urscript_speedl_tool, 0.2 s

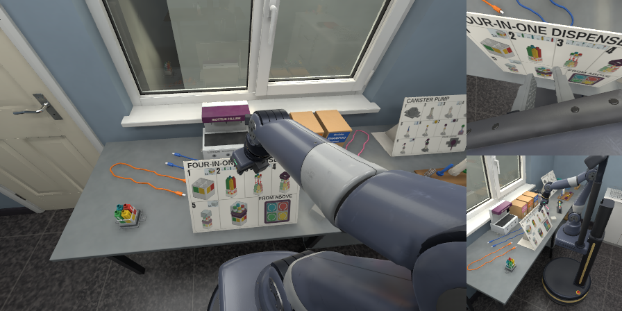R 38 462 354, -16 95 27, 86 0 50, 28. Base. Head -6 49. Camera 774, 0 75 66, 100 0 0

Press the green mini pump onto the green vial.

speedl(in_tool([-0.098, 0.270, -0.044, -0.23, 0.00, 0.67]), a=5)
rq_move(190)
set_base([0.000, 0.000, 0.00])
set_head([0.00, 0.00])
